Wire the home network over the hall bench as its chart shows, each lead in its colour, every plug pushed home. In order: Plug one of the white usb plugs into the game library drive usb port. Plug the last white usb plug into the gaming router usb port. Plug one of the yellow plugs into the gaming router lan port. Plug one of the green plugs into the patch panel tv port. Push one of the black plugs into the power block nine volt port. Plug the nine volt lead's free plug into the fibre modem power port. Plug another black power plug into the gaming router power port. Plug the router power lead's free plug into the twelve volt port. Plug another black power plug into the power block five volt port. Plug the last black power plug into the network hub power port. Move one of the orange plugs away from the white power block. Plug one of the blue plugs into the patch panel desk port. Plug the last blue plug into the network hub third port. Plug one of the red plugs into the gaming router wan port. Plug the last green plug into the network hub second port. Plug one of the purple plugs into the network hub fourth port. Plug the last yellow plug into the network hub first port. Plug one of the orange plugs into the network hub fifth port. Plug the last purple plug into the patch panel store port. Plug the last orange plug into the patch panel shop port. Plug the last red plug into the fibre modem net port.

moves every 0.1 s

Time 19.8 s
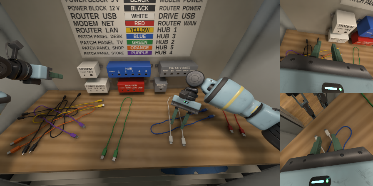C540 R542602315471578444411500546034e609566288 L402560356503564577600505492034e375578263 E500540

R489509488493478503500e479489517
R492506491494484502500e482490513
R494504494496489502500e486491509
R497503496498494501500e493495505
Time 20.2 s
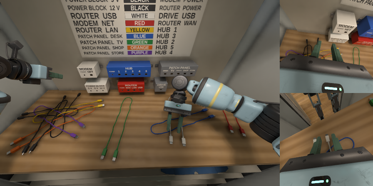C540 R538605311485571431402500522034e602562294 L402560356503564577600505492034e375578263 E500540

hold
hold
hold
hold
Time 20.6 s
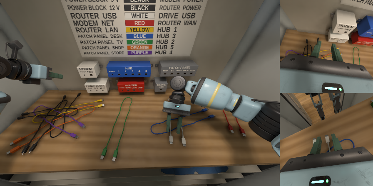C540 R538605310486571431402500520034e601561294 L402560356503564577600505492034e375578263 E500540

hold
R500509501
R501517501
R502520500
